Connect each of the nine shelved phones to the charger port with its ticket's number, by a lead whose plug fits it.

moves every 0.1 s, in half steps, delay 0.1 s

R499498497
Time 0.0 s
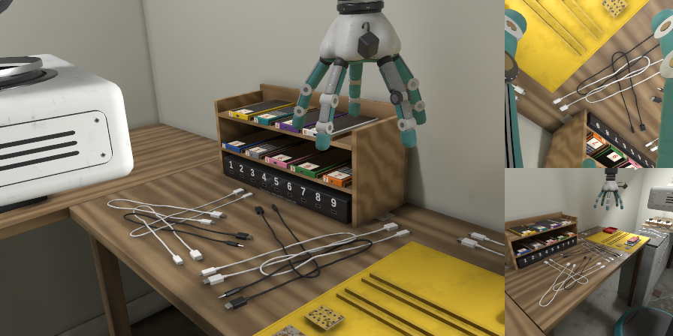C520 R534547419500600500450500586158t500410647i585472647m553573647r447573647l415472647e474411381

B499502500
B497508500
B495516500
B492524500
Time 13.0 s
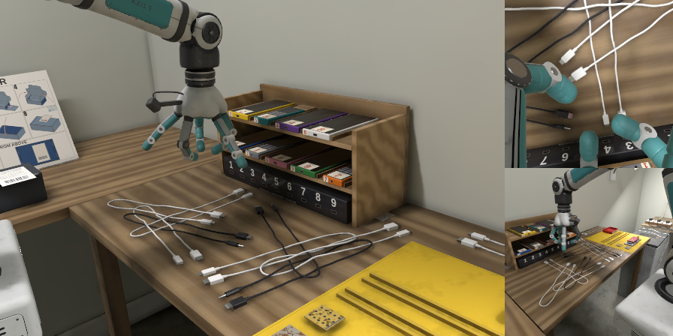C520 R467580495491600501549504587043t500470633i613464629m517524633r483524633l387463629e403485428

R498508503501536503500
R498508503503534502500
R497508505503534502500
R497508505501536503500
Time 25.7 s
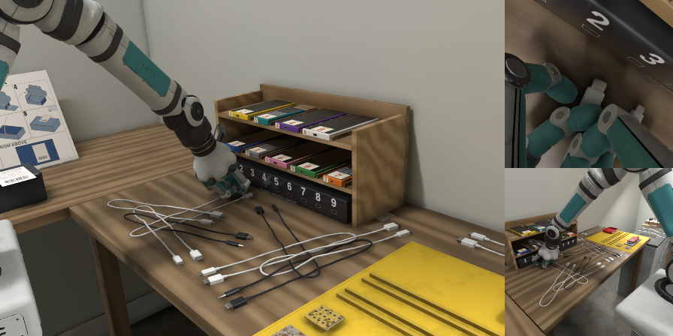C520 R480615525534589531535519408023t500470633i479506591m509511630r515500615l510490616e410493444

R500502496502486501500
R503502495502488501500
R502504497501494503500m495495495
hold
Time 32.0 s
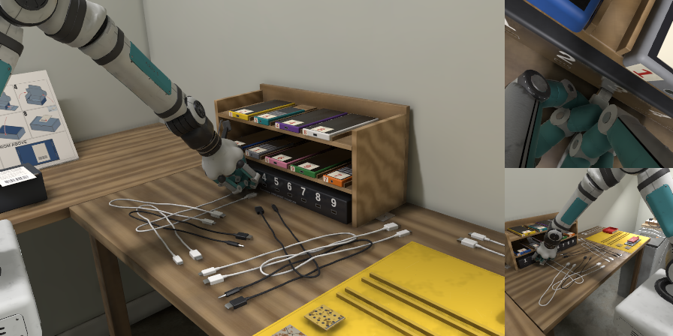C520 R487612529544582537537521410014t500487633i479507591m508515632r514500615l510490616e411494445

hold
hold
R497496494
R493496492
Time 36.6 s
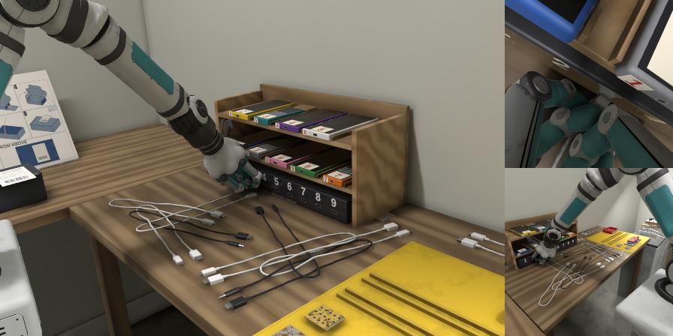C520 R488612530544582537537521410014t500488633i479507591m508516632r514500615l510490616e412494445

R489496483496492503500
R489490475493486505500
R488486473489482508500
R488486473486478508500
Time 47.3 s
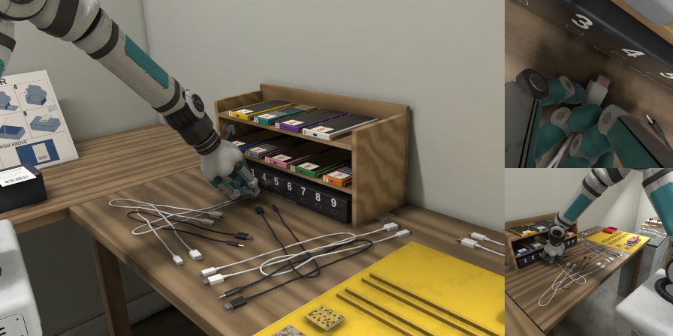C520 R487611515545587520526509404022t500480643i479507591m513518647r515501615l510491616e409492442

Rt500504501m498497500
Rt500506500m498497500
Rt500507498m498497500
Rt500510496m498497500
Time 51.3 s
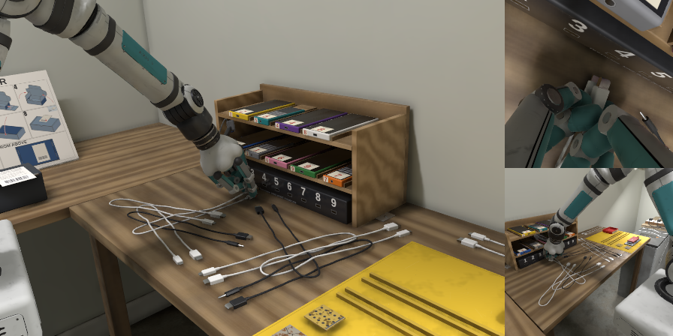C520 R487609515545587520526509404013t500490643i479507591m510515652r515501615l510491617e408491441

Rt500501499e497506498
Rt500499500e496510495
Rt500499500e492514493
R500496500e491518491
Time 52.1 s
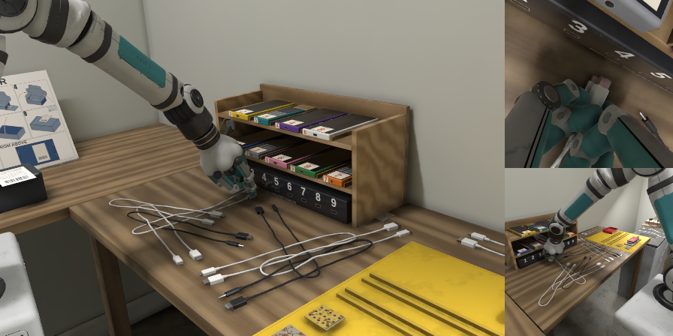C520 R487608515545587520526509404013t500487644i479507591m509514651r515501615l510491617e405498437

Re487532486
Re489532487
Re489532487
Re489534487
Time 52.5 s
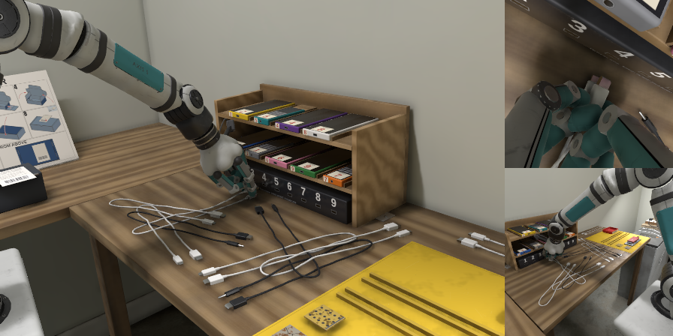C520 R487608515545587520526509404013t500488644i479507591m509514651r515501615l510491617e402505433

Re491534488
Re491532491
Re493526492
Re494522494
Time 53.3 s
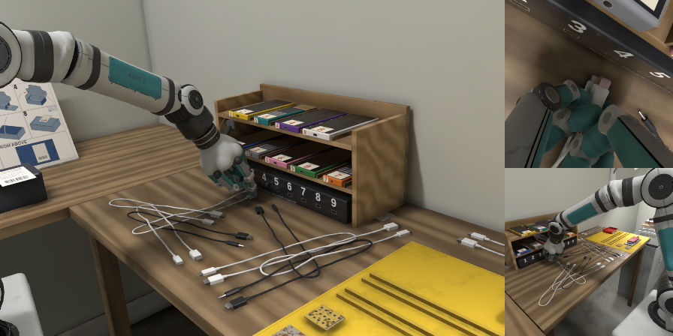C520 R487608515545587520526509404013t500488644i479507591m509514651r515501615l510491617e400514430

hold
hold
hold
R496502507497502496500
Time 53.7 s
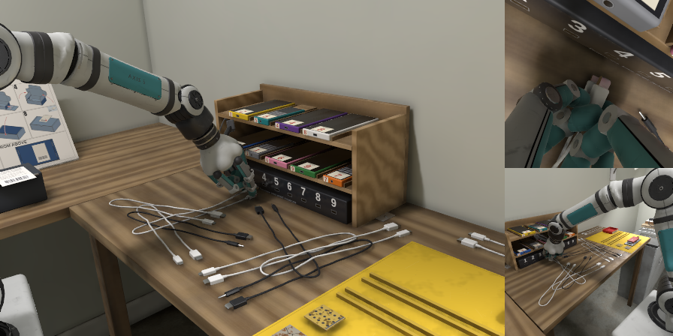C520 R487608515545587520526509404013t500488644i479507591m509514651r515501615l510491617e400515430

R493502517493504492500
R488502525489508487500
R486502533486510483500
R484506537485508482500
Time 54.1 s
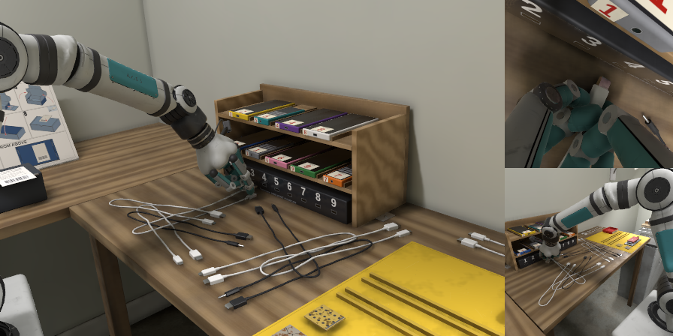C520 R486609520552585513522501402013t500488644i479507591m509514651r515501615l510491617e400516433

R486504538485508482500
R489502528487508486500
R492500518490504490500
R495500509
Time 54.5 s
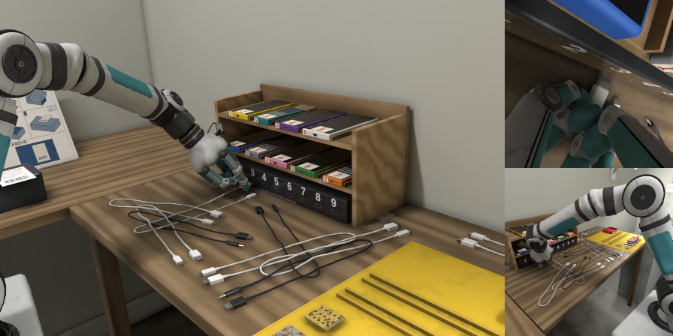C520 R483610527562578500516487402013t500488644i479507591m509514651r515501615l510491617e400520444

hold
hold
hold
R501498498
R504498500
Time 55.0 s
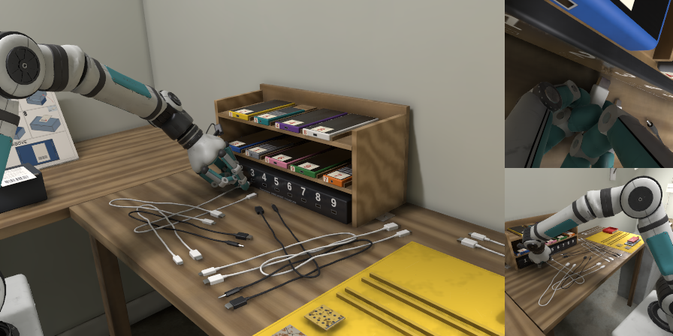C520 R483610528562578499516487402013t500488644i479507591m509514651r515501615l510491617e400521445

R506498501
R505498498
R504498497
R503498499
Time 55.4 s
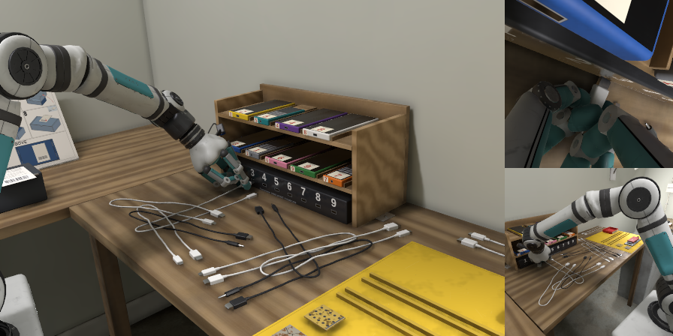C520 R484610528562578499516487402013t500488644i479507591m509514651r515501615l510491617e401521446

R502498501
R503498502
hold
R503498499
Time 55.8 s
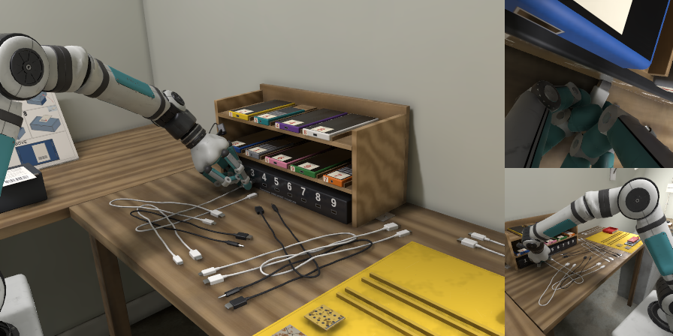C520 R485610529562578499516487402012t500489644i479507591m508515651r515501615l510491617e402522446

hold
Rt500505498
Rt500509495
hold
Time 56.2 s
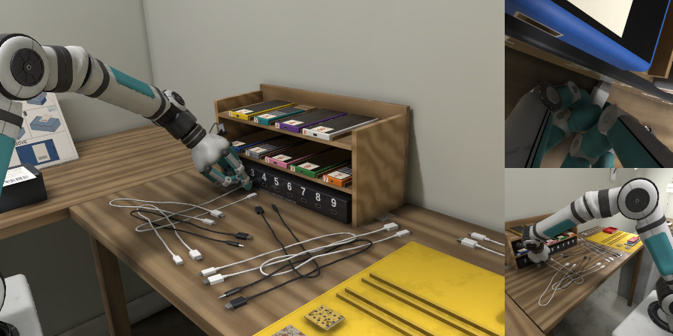C520 R485610529562578499516487402012t500491643i479507591m508516651r515501615l510491617e402522446

Rt500506497
Rt500502499
Rt500498501
R497498496
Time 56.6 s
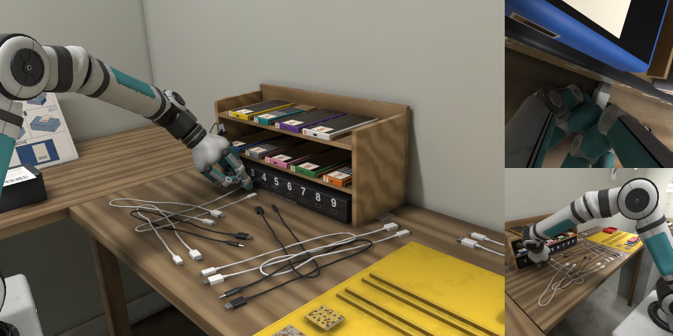C520 R485610529562578499516487402012t500492642i479507591m509517652r515501615l510491617e402522446

R496496495
R494496494
R493496496
hold
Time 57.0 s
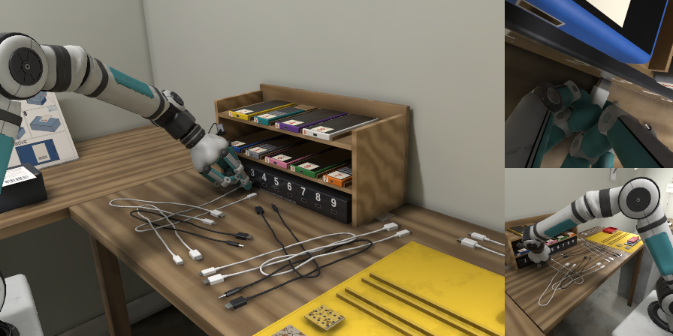C520 R484610528562578500516487402013t500489644i479507591m509515651r515501615l510491617e401521446

R498496499500502500500
R500496500t500502499
R502496501
R503498502
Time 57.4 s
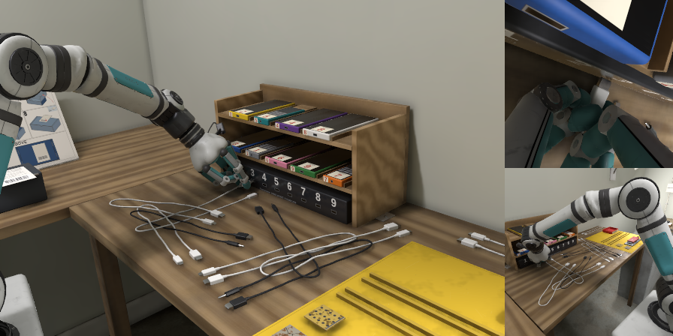C520 R484610529562578499515487402013t500489644i479507591m509514651r515501615l510491617e401521446

R504498500
R503498499
R503498499
hold
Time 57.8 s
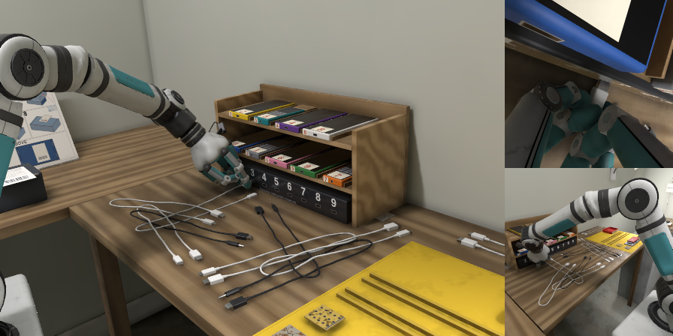C520 R485610529562578499515487402013t500489644i479507591m508515651r515501615l510491617e402522447

hold
hold
R503498499
R504498500
R506498501
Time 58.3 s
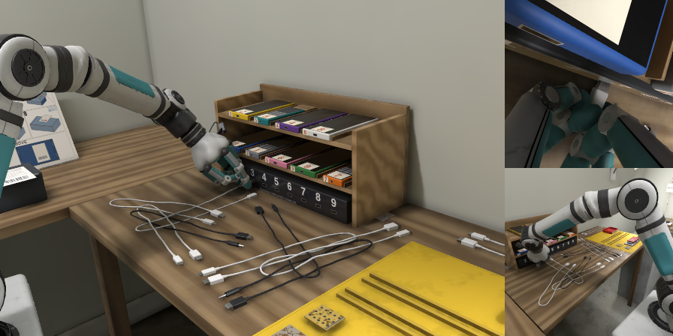C520 R485610529562578499515487402013t500489644i479507591m508515651r515501615l510491617e402522447

R503498502
hold
hold
hold
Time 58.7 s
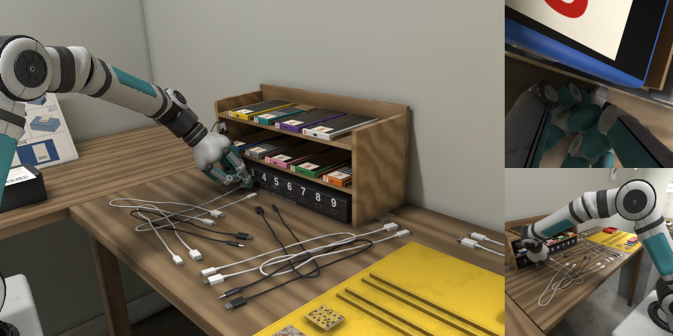C520 R486610530562578499515487402013t500489644i479507591m508515651r515501615l510491617e402522447

hold
hold
hold
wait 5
R493498492
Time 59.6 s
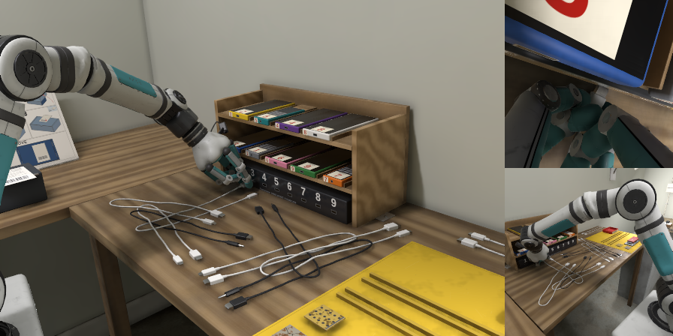C520 R486610530562578499515487402013t500489644i479507591m508515651r515501615l510491617e402522447

R485498485
R482496483
R481498485
hold
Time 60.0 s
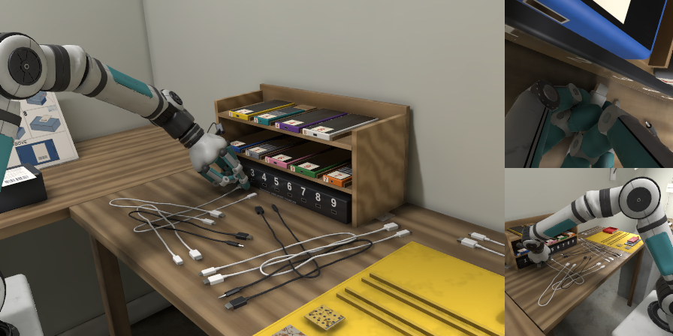C520 R483610528562578499515487402013t500488644i479507591m509514651r515501615l510491617e400520444

R496498495
hold
hold
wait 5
Rt500504500r497488488l505511488
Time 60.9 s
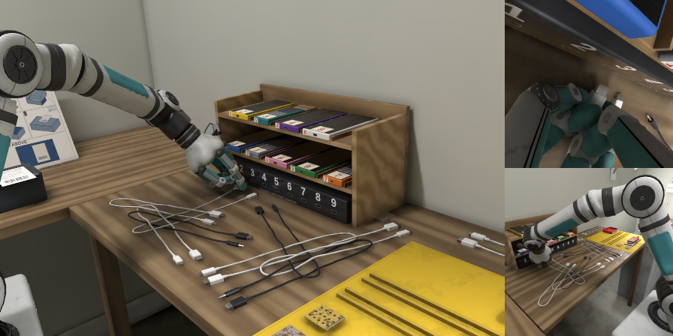C520 R482610527562578499515487402013t500488644i479507591m509514651r515501615l510491617e400520444

Rt500508497
Rt500512494
Rt500514491r497488488
Rt500508494l505511488
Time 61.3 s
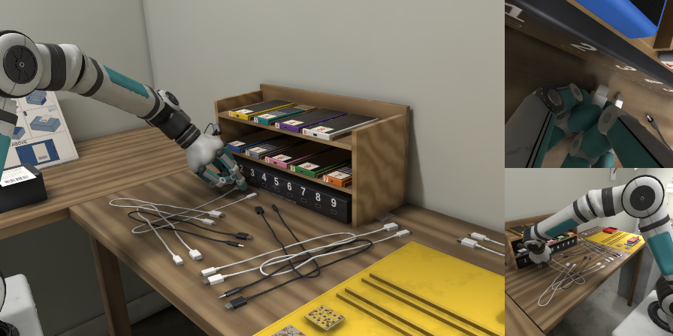C520 R482610527562578499515487402012t500493643i479507591m510517652r515501615l510491616e400520444

Rt500501498
hold
hold
hold
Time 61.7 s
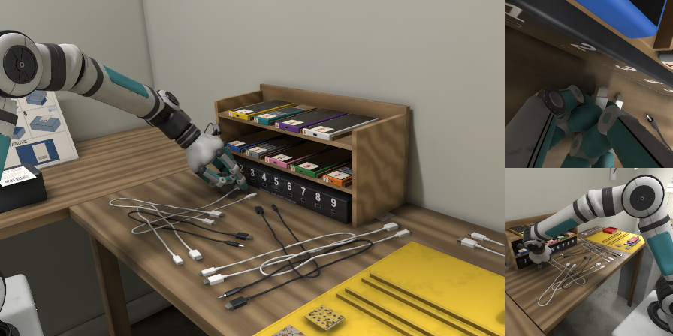C520 R482610527562578499515487402012t500493642i479507591m511517652r515501615l510491616e400520444

Rt500497500r499495495l502505496
Rt500495501
Rt500495501
Rr499495495
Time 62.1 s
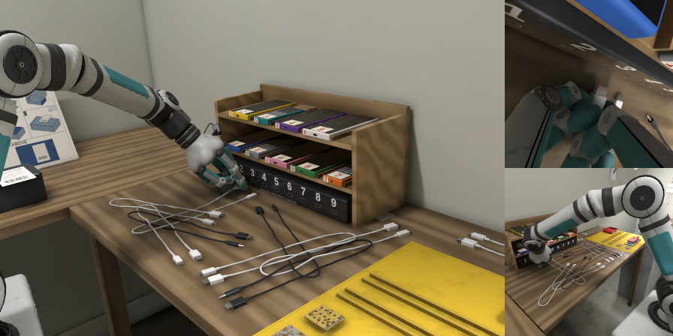C520 R482610527562578499515487402013t500489643i479507591m510514651r515501615l510491616e400520444

Rt500503498
Rt500508496
hold
hold
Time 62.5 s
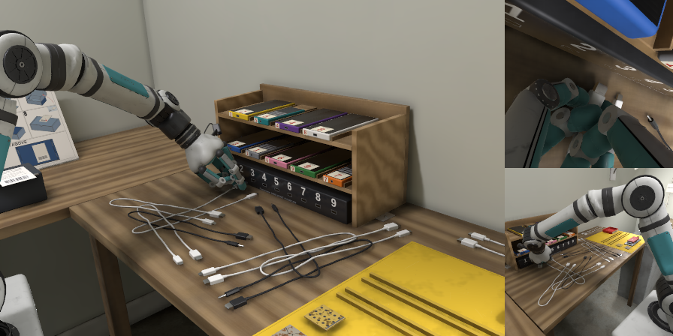C520 R482610527562578499515487402012t500488643i479507591m509514651r515501615l510491617e400520444

Rt500506496
Rt500508496
R501498494t500509495
R507498488501498503500t500509495
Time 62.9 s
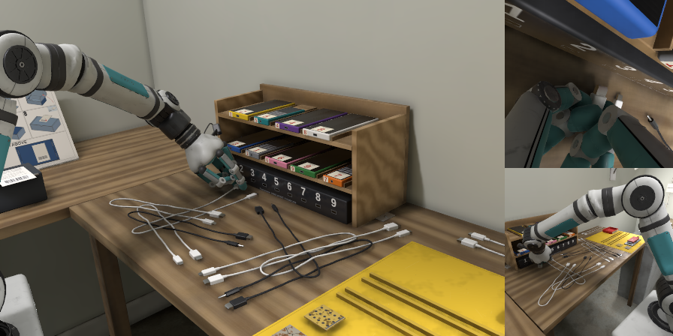C520 R482610527562578499515487402012t500492641i479507591m510515652r515501615l510491617e400520444

R512496479500498504500t500508495
R516494472499498506500
R520494468500498509500
R521496466500498509500
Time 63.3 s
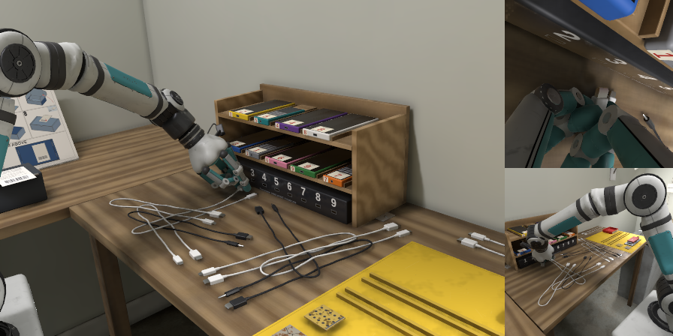C520 R484610523560580499517487402011t500495640i479507591m511517652r515501615l510491617e400519442

R517498470499498506500
R513500477499500506500
R508502486
R504506493
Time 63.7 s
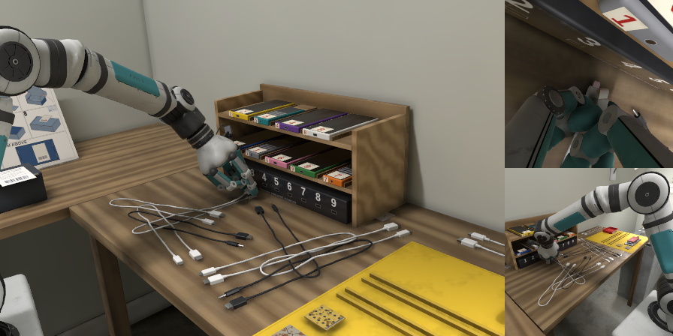C520 R488610517555583499519487403011t500496639i479507591m511518653r515501615l510491617e402518439

R500508496
R499506497
Rt500496501
hold
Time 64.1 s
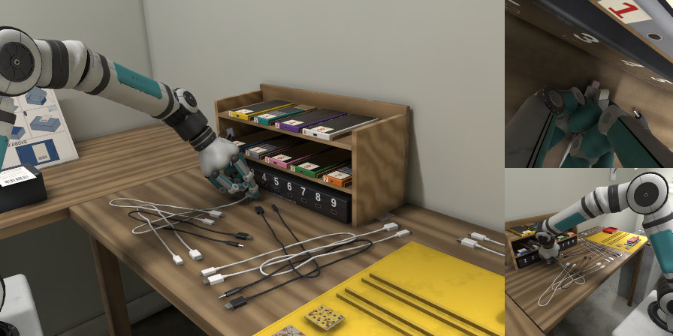C520 R489611517555584499518487403010t500496639i479507591m511518653r515501615l510491617e402518439

hold
Rt500496501
hold
Rt500499500r499495496
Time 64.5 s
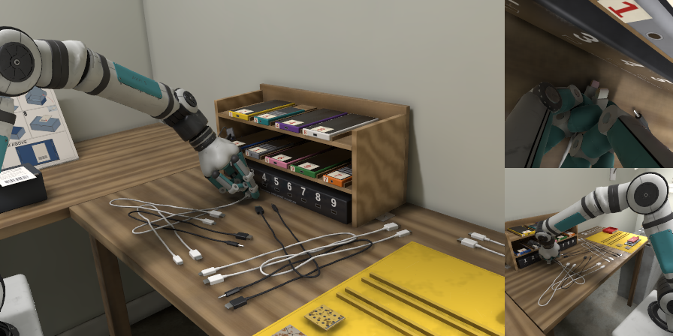C520 R489611517555584499518487403011t500493638i479507591m511516652r515501615l510491617e402519439

Rt500503498
Rt500507496
R499502497t500508495
Rt500507497
